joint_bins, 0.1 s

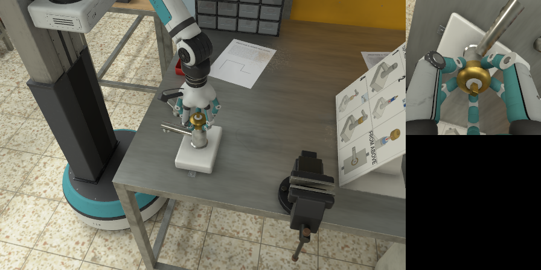R joints 30 49 86 0 45 -97, 587 -300 146, 0 0 -100, 38 93 0, 50, tips 0 -32 146, 31 -10 146, 20 27 146, -19 27 146, -31 -10 146. Torso joints 869. Base. Camera 787 -995 878, -17 65 -74, 97 24 -2

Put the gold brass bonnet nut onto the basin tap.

128 128 128 128 128 166 56 128 128 128 128 128 128 128 128 128 128 128 128 128 128 128 128 128 128 128
